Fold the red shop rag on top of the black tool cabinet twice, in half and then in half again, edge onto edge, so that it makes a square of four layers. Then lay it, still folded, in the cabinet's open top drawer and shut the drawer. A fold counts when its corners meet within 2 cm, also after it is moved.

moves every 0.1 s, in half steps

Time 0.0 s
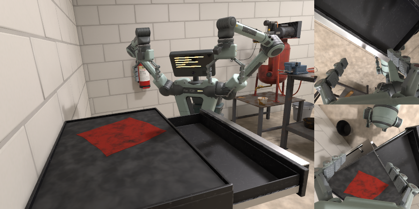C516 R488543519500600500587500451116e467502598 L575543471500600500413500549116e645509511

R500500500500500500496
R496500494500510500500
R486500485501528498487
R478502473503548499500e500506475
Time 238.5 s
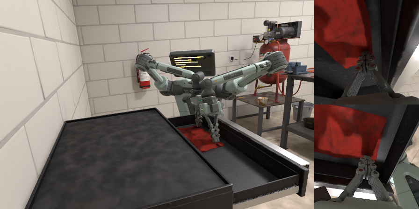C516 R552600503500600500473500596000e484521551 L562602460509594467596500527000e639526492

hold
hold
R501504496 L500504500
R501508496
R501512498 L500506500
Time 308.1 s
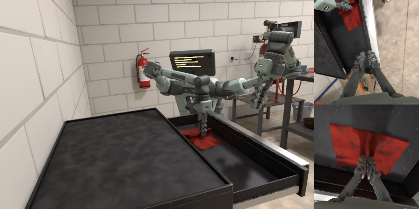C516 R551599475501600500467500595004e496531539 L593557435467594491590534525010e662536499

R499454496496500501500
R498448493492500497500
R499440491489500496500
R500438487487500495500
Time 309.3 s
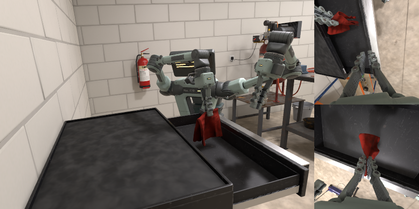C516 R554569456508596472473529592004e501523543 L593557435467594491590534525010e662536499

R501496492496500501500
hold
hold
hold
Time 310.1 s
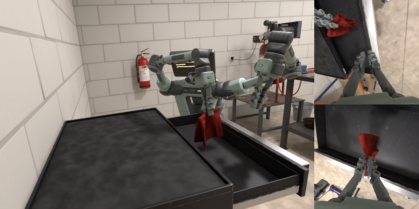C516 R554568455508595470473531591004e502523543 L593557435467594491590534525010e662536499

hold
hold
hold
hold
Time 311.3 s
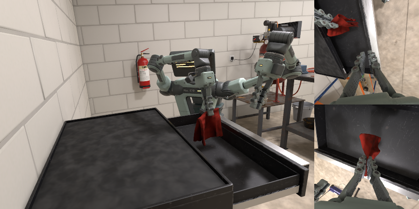C516 R554568455508595470473531591004e502523543 L593557435467594491590534525010e662536499

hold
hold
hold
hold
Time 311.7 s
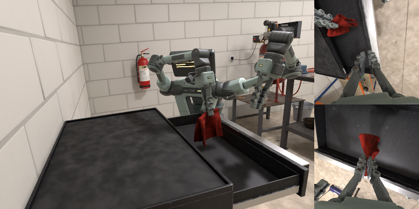C516 R554568455508595470473531591004e502523543 L593557435467594491590534525010e662536499

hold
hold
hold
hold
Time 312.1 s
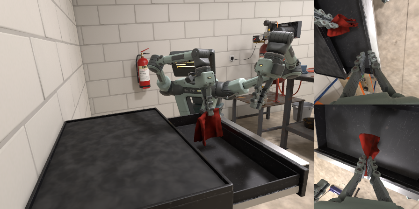C516 R554568455508595470473531591004e502523543 L593557435467594491590534525010e662536499

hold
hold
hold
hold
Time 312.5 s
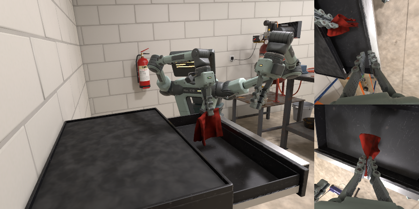C516 R554568455508595470473531591004e502523543 L593557435467594491590534525010e662536499

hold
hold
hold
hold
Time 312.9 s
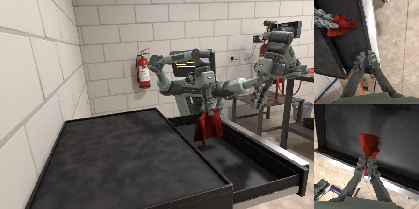C516 R554568455508595470473531591004e502523543 L593557435467594491590534525010e662536499

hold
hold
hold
R499516504494500498500
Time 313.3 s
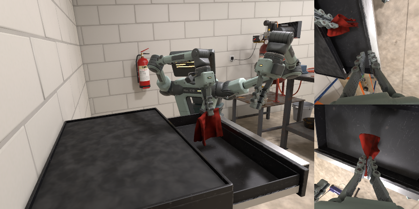C516 R555568455508595469473532591004e502523543 L593557435467594491590534525010e662536499

R499532508489500496500
R494536517489500496500e456488523
R493534527491500497500
R490532535492500497500
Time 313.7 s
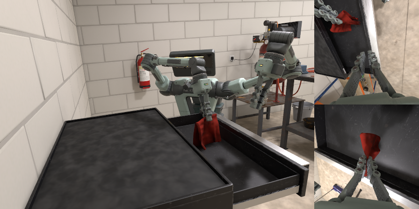C516 R553576460511592461474540588004e492521547 L593557435467594491590534525010e662536499

R489532538492500497500
R489532538494500498500
R491532539496500499500
R490532541496500499500
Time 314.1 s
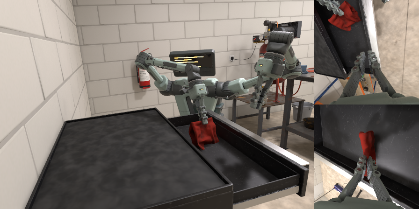C516 R551584468512589457475545586004e484518553 L593557435467594491590534525010e662536499

R488532540496500499500
R488530540496500499500
R490530541496500499500
R491528539496500499500
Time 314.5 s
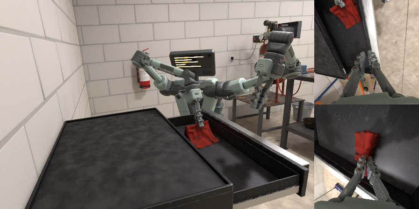C516 R548591478513588454475548584004e478516559 L593557435467594491590534525010e662536499

R489526538
R489526538498500499500
R489522537
R491518533
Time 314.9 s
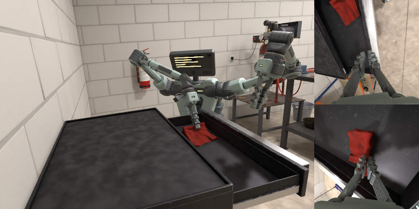C516 R546596486513587452475550583004e474514564 L593557435467594491590534525010e662536499

R491518531500500500500
R492516529
R493512525
R497508514
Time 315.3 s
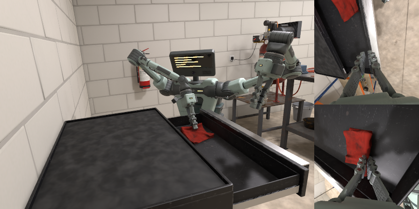C516 R544599492514587452475550583004e472514567 L593557435467594491590534525010e662536499

hold
R500500500
hold
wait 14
R499504502
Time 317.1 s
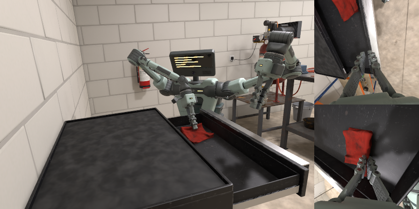C516 R544599492513587452475550583004e472514567 L593557435467594491590534525010e662536499

R499508504500500500522
hold
hold
hold
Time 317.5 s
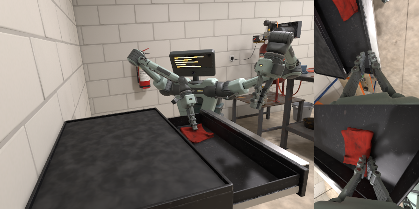C516 R544600492514587452475550583007e472514567 L593557435467594491590534525010e662536499

hold
hold
hold
R500498500
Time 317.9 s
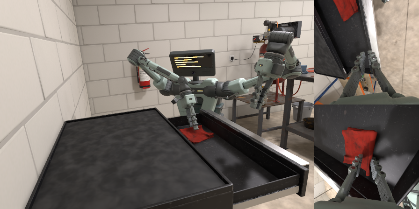C516 R544600492514587452475550583026e472514567 L593557435467594491590534525010e662536499

R500496500
R500494500
R499492502
R497482508
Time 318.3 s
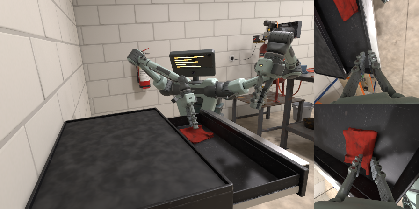C516 R544598493513587452475550583026e471513567 L593557435467594491590534525010e662536499

R495472515500500500497
R491462518e490488528
R488460511504500501488e490492524
R481470487508500503500e492504504
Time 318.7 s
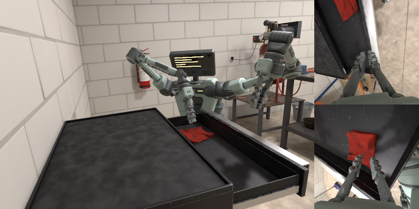C516 R542590495513588453475548584020e469511573 L593557435467594491590534525010e662536499

R477482464512502502484
R476488460512502502500
R478490465510500501500
R486494478
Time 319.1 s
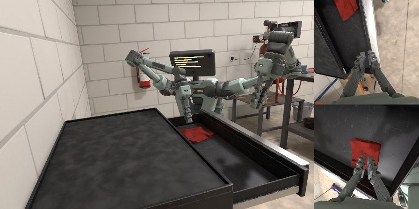C516 R537587487512591461475541588007e468515568 L593557435467594491590534525010e662536499

hold
hold
hold
R501502498 L483510507504486495500
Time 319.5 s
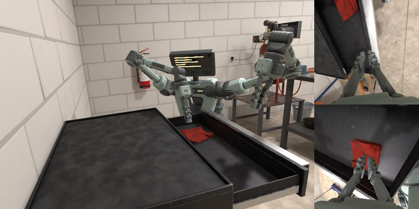C516 R536588487511591461475541588007e468515568 L593557435467594491590534527010e662536499

R499504496499500502503 L464522513508472488503
R498504495499500502503 L442532520513456481503e457472485
R499506496499500502503 L425542527519442477503e434462477
R499508496499500502503 L417546530525436477503
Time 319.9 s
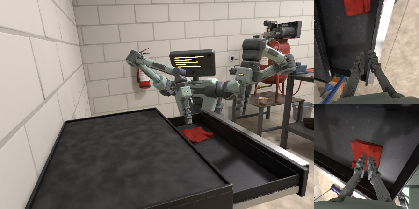C516 R536589486510591460474541588008e469515567 L578565440485599494577515562013e653530496

R498508493499498502493 L417548532528434480494
R498506493497498501500 L414548533531434485500
R500506494497498503500 L414548533531436490487
R500506494 L415548532532438494500
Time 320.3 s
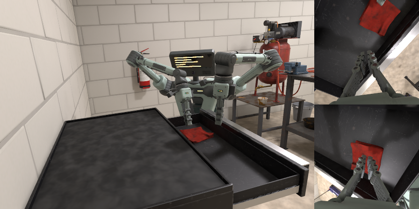C516 R536590484509591459472542587002e470516566 L559576447495599513538489592001e632524491

R500506494499500502500 L417546532530438498500
R499508491499498502500 L423546532525444500500e461530473
R500512489497498503500 L434544532519454500500e474532476
R500514487497498503500 L445542529515464499500e479520486
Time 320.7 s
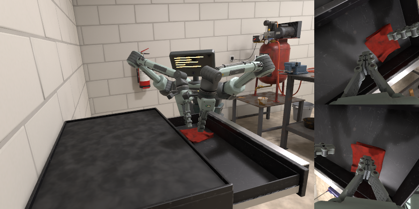C516 R536593482508590458471542586000e471516565 L543586454489595528500472596000e621529485

R500516487 L451538530510470497500e482514490
R498516487497498501500 L458536528506474496500e488520487
R500516487 L461536527505478498500e491528484
R501514490499498502500 L466532524505482498500e491534482
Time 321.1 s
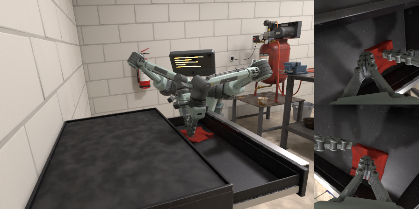C516 R536596479507590457469543585000e472518562 L534595461486594531481467593000e618533482

R500512489499498502500 L474526520505484498500e493530485
L485516512503490499500e496516492
R501502498 Le499506497
hold
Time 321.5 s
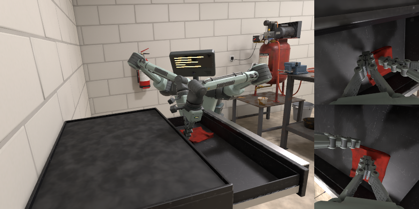C516 R536597478507590457468543585000e472518561 L531598463486594531475466591000e616537480

R500500500
hold
R500502500 L498508499
R500504500 L499516497
R500506500 L501518498
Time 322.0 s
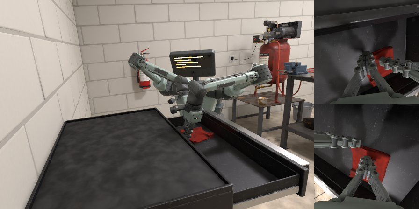C516 R536598478507590457468543585000e473519561 L531599462485594531476466591000e616538480

R500506500 L500516500
R500506500 L502512501
R500506500 L503510499
R500508500
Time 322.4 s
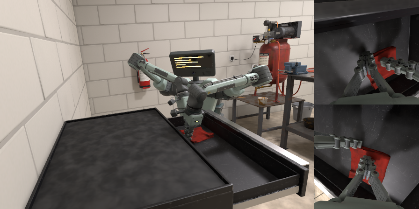C516 R536599478507590457468543585000e473519560 L531602462485594531476466591000e617539480

R499508502 L500502500
R499510502
R498508499
hold
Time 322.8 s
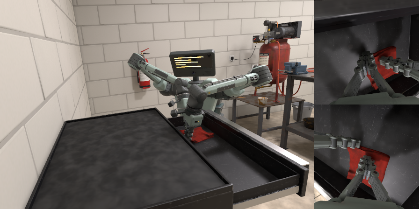C516 R536601478507590457468543585000e472519560 L531602462485594531476466591000e617539480

R501502498
hold
R500500500
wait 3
L500502500
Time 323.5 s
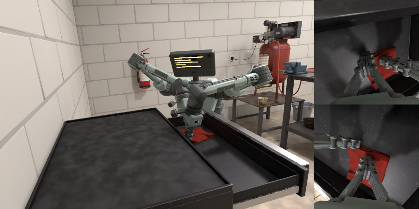C516 R536601478507590457468543585000e472520560 L531602462485594531476466591000e617539480

R497500501 L500504500
R496500505500502500500
R494502506499504497500 L500504500
R494502504499506497500
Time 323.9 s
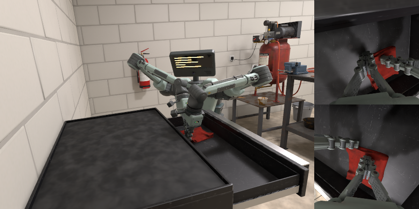C516 R535601479507590456471544585000e472519561 L531602462485594531476466591000e617539480

R494500506501506498500
R494500506501504498500
R492502506501504498500
R492502506501504498500
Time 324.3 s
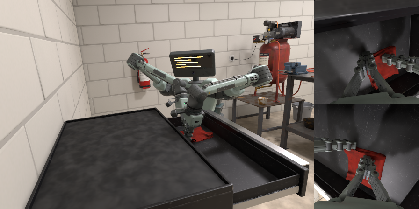C516 R533601481507590456474544586000e471519562 L531602462485594531476466591000e617539480

R494500506501504498500
R497500503501504498500
hold
hold
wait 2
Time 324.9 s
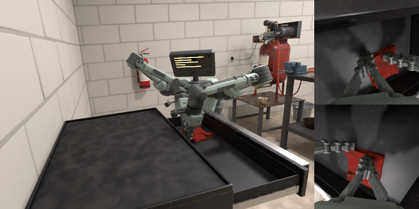C516 R533601481507590456477544587000e470519563 L531602462485594531476466591000e617539480

R500492500
R500484500
R502480501 L500500500
R508480501 L498496499
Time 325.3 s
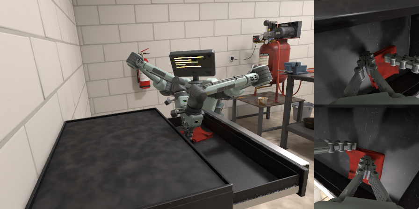C516 R533598481507590456477544587000e470518564 L531602462485594531476466591000e617539480

R514478503502498501500 L494492498e495506496
R521478507506496500500 L491486495e494512494
R529480508507498498500 L496478492e494512494
R535482510507498498500 L501468492e497506497
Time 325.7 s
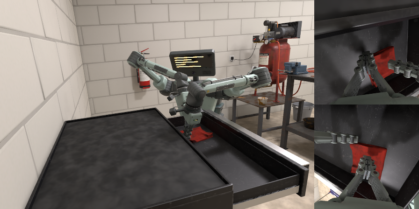C516 R538594483508591459475541588000e472516563 L530599461486594531476466591000e616541479

R534486512508498496500 L507462492e499494502
R530490511508498496500 L511464493e503492503
R515496505 L506478496e501494503
L503494499
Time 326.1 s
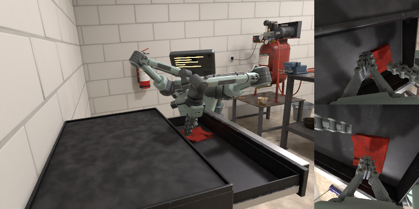C516 R543591485510593464475537589000e475516561 L531592460485594531476466591000e616540479

R500500500
hold
R501500503 L501500503498500499514
R502498513498500499500 L513502511484500492500
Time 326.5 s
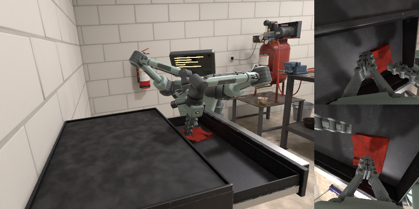C516 R544591485510593464475537589000e475516561 L532592460486595529475468591000e616539479

R504494525496500499500 L525506519469500487524
R505492529494500498500 L528508523467500486500
R502494524 L523516519472500488500
L511520510484500492500
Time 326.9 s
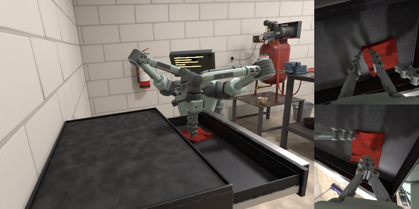C516 R544590491511591461475540588000e473514566 L537595465496600507473492596024e622533483

R501500503500500500500 L501520503
L496518501
L496516501
L493514502
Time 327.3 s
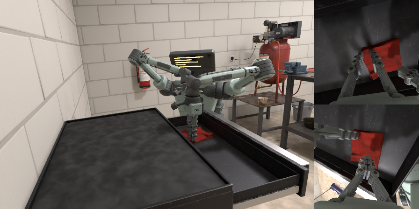C516 R544590491511591461475541588000e473514566 L536599465497600506473493596024e621533483

L493512502
L495510502
L497510501
L497510501
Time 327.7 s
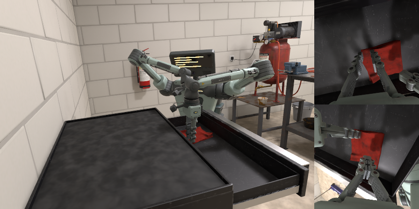C516 R544590491511591461475540588000e473514566 L535601465497600506473493596024e620534482

hold
L500504500
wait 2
L501502498511500504500
L501500496523500506500
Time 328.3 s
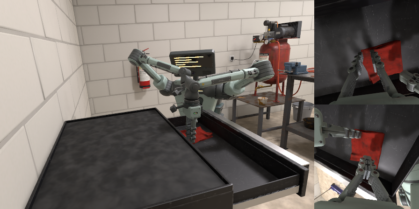C516 R544590491511591461475540588000e473514566 L535601465495599509473490596024e620535482

L500500494525500507500
L499500496521500505500
L498500499513500505500
L494502500
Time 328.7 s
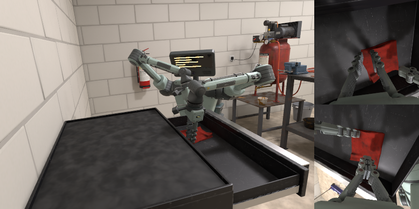C516 R544590491511591461475540588000e473514566 L535601464491597524474475593024e620539480

L491502501
L493502502
L496502501
hold
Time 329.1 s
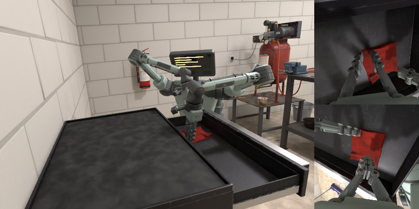C516 R544590491511591461475540588000e473514566 L534601465491597524474474593024e619539480

hold
hold
L502488501
R497504497 L506474502500500500490
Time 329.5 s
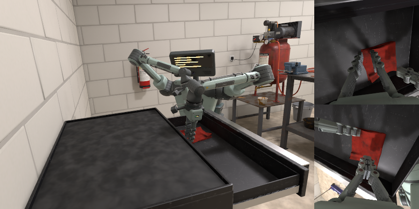C516 R544590491511591461475540588000e473514566 L534599465491597524474474593024e619538480

R492512487498500499500 L525468509
R488520475496500499500 L543472515501500498484e542498506
R488524473496500499500 L552486520502500494500
R491524478 L551502524501502492487
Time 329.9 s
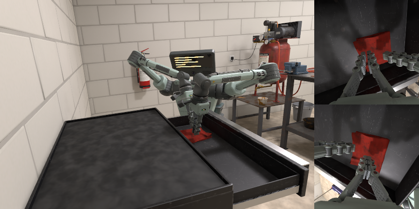C516 R542595486512591459476542587000e472516564 L543595469493597524474475593005e627537482

R493520483498500499500 L545510524501502492500
R496516486496500499500e504500495 L537512521501500492500
R496510492e504496499 L521508512500500494500
Re502498501
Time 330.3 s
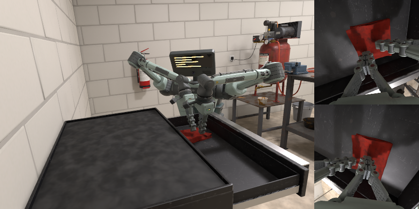C516 R541597483512590458476544587000e472517562 L550596472498597524473476593000e632537483

hold
R500500500
R500502500 L500502500
R500508500 L500506500
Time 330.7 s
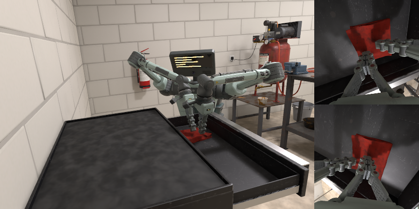C516 R541598483512590458476544587000e472517562 L550597472498597524473476593000e632537483

R500514500 L501510498501500498500
R500518500 L501512496
R500516500 L501512496501500498500
R500510500 L503512497
